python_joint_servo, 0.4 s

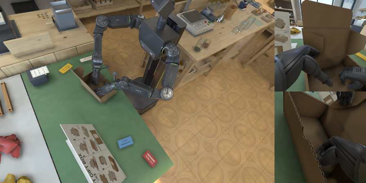R joints 93 24 -122 84 81 -31 27, 564 -58 16, -9 -8 -99, 74 66 -12, 12, tips 13 27 105, 18 51 105, 3 53 105, -10 52 102, -23 54 92. L joints 58 43 -63 101 49 -45 83, 598 71 144, 10 -70 -70, -99 -15 1, 81, tips 13 11 103, 19 -88 105, 3 -87 106, -11 -89 103, -23 -86 87. Torso joints 690. Base. Camera 842 604 1036, -43 -34 -84, -79 59 16
right.servo_j([1.615, 0.427, -2.133, 1.474, 1.412, -0.545, 0.475])
right.gripper.move(0.012)
right.move_thumb(0.013, 0.027, 0.105)
right.move_index(0.018, 0.051, 0.105)
right.move_middle(0.003, 0.053, 0.105)
right.move_ring(-0.010, 0.052, 0.102)
right.move_little(-0.023, 0.054, 0.092)
left.servo_j([1.011, 0.744, -1.108, 1.761, 0.854, -0.782, 1.447])
left.gripper.move(0.081)
left.move_thumb(0.013, 0.011, 0.103)
left.move_index(0.019, -0.088, 0.105)
left.move_middle(0.003, -0.087, 0.106)
left.move_ring(-0.011, -0.089, 0.103)
left.move_little(-0.023, -0.086, 0.087)
torso.move(0.690)
base.move(0.000, 0.000, 0.000)

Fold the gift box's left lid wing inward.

right.servo_j([1.588, 0.413, -2.139, 1.444, 1.430, -0.545, 0.454])
right.gripper.move(0.029)
right.move_thumb(0.013, 0.028, 0.105)
right.move_index(0.020, 0.076, 0.107)
right.move_middle(0.003, 0.062, 0.109)
left.servo_j([0.983, 0.937, -1.111, 1.909, 1.079, -0.693, 1.244])
left.move_index(0.018, -0.089, 0.104)
left.move_middle(0.004, -0.092, 0.105)
left.move_ring(-0.011, -0.090, 0.102)
left.move_little(-0.023, -0.088, 0.085)
torso.move(0.689)
